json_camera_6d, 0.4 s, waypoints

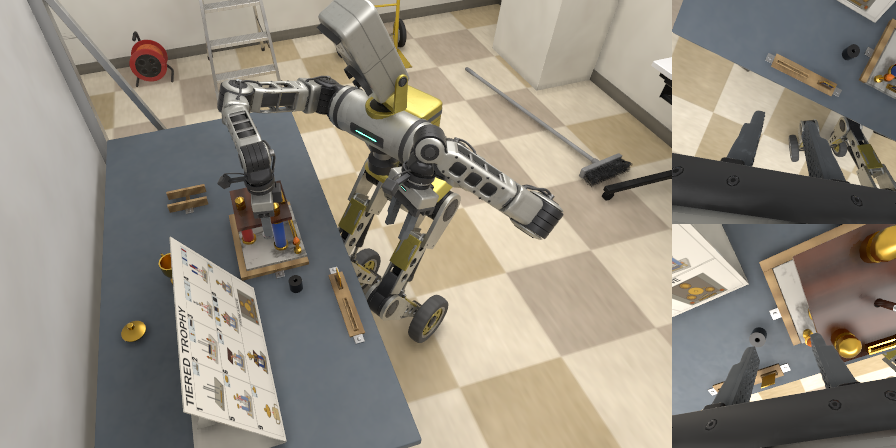R -170 -5 1263, 4 68 74, -13 -73 67, 57. L 134 6 1101, -22 76 60, -48 -63 61, 42. Base. Camera 1106, -4 -68 -73
{"right": {"position": [-0.170, -0.005, 1.263], "rotation": [-0.990, 0.123, -0.065, -0.135, -0.726, 0.674], "gripper": 0.057}, "left": {"position": [0.134, 0.006, 1.101], "rotation": [-0.847, 0.155, -0.509, -0.483, -0.626, 0.613], "gripper": 0.042}, "base": [0.000, 0.000, 0.000]}

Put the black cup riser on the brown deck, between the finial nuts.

{"right": {"position": [-0.109, 0.135, 1.321], "rotation": [-0.962, 0.223, -0.161, -0.272, -0.701, 0.660], "gripper": 0.057}, "left": {"position": [0.133, 0.006, 1.101], "rotation": [-0.847, 0.155, -0.509, -0.483, -0.626, 0.612], "gripper": 0.042}, "base": [0.000, 0.000, 0.000]}
